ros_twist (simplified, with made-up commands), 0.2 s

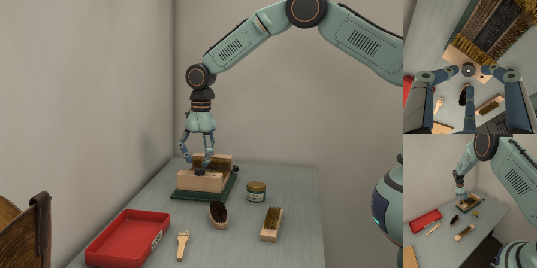R 590 -120 127, 0 0 -100, -100 -8 0, 47, tips 0 -32 146, 27 16 147, -27 16 146. Base. Camera 357 1185 529, 17 -96 -24, -98 -18 1

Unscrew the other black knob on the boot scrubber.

twist: {linear: {x: 0.002, y: 0.015, z: -0.073}, angular: {x: 0.03, y: 0.00, z: -0.14}}
gripper: {position: 0.048}
thumb: {thumb_x: 0.000, thumb_y: 0.000, thumb_z: 0.000}
index: {index_x: 0.000, index_y: 0.000, index_z: 0.000}
middle: {middle_x: 0.000, middle_y: 0.000, middle_z: 0.000}
cmd_vel: {linear: {x: 0.000, y: 0.000}, angular: {z: 0.00}}
